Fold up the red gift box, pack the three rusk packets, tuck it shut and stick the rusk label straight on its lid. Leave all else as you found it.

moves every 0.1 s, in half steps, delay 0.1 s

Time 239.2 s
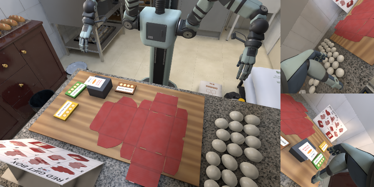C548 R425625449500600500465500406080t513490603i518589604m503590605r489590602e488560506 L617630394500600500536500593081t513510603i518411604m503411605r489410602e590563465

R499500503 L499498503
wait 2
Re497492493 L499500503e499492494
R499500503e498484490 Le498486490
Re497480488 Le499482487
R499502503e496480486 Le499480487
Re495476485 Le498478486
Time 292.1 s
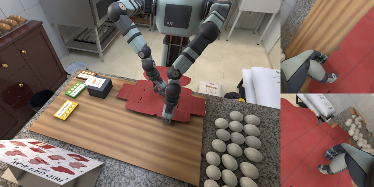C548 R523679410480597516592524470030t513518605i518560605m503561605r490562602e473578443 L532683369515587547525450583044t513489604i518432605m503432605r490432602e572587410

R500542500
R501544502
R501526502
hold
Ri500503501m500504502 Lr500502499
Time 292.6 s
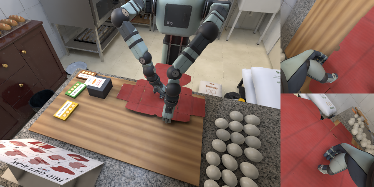C548 R523686409480597515593523470027t513518605i518558605m503558604r490560602e475583441 L532683370515587548525450583045t513489604i518431605m503432605r490431603e572588410

Ri500504501 Li500502500
Rm500505502 L502496504
Ri499505501m500506502 L505492511500500500500i500503500
Rr500502501 L507486517502498499500r500503500
Ri499506501m500507502 L508478520504498498500m500501500r500504500
Ri499506501m500507503 L507472523i500505500e517478493
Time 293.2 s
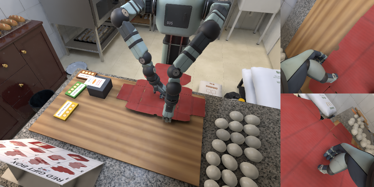C548 R523686409481597515593523470027t513518605i518558605m504558604r490561602e475583441 L532681371515586548525450583045t513489604i518430605m503431605r489430602e573584409

Ri499506501m500507503 L506466526503508501500r500505500
Ri500506501m499508503 L510464530503518501500i500505500
Ri500506501r499501500 L513468536501530502500i500505500m500502500r500505500
Ri500507501 L516476539499542503500m500503500
Rm499509503 L520484537500558504500i500506500
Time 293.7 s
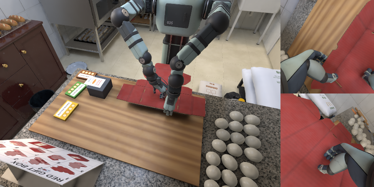C548 R523686409481597515593523470028t513518605i517559605m504559605r490561602e475582441 L535673377520586547535449579045t513489604i518431605m503431605r489433602e579576408

L521492535500570506500r500499500
Rr500499500 L520500533502574506500i500507499m500501500r500497500
Ri500507501m499509503 L517506530504574505500i500508499m500499500
Ri501507501 L515512526504574505500
Rm499510503 L515514522504574505500
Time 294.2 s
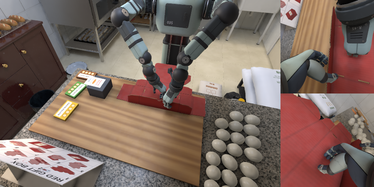C548 R523686409480597515593523470029t513518605i517560605m504559605r489561602e475582441 L539671384538588528576453544044t513489604i517432605m503434605r489433602e584568408

Ri501507501 L514520522506574504500
L510522520506564504500i501506500
R497512503i501508501 L507516512505536502500
L507506506504512498500
R497512503m498510503 L506504504i501501500
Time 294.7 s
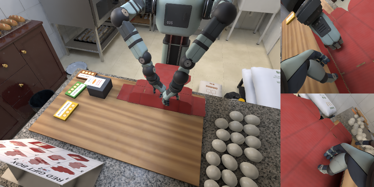C548 R523686409481597514593523470029t513518605i518560605m504560605r489561602e475582441 L541675387544590507590456495042t513489604i517437605m503433605r489432602e582569408

hold
Ri500508501 Li501499500
Li502498501
Rm499510503 L503500503500498500500t500501500i502496501m500498500r500498500
L501492497500486500500t500505500i502491501m500495500r500495500
L500482489500474500500t500508500i501486500m500492500r500492500
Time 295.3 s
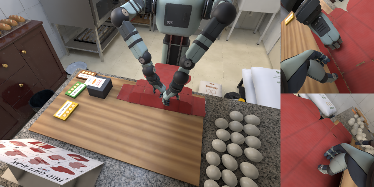C548 R523686409481597514593523470030t513518605i518560605m503560605r489561602e474582441 L542675387544589507590456495042t513489604i518436605m503432605r489432602e582569409

L497476477499466503500t500511500i501481499m500489500r500489500
L499474466498464505500t500512500i501479498m500488500r500489500
L504472451499462509500t500512500i501481496m500488500r500488500
L510474429497458514500t500511499i500483494m500489500
Rm500510503 L516486407489452522500i499495498r500493500
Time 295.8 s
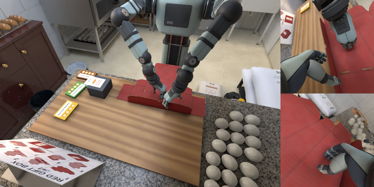C548 R523686409481597514593523470030t513518605i518561605m503561605r489561602e474582441 L541668378535592520588461527081t512505605i519408603m503416606r489416602e590567407

L520500397481448527500i499502501r500496500e557534481
L522510407477448529500i499505502e560540482
L522528433480456525500i499505502
L520560475486476514500
Rm500511504 L516576506495492504500
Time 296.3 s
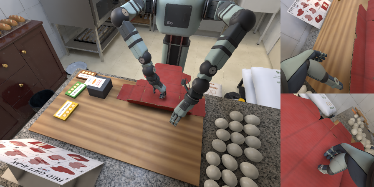C548 R523686409480597514593523470030t513518605i518561605m503561605r489561602e474582441 L545670356506599515574486565081t512510603i518410604m503410605r489410602e601575403

L507550512
L502516506
hold
hold
L517504541
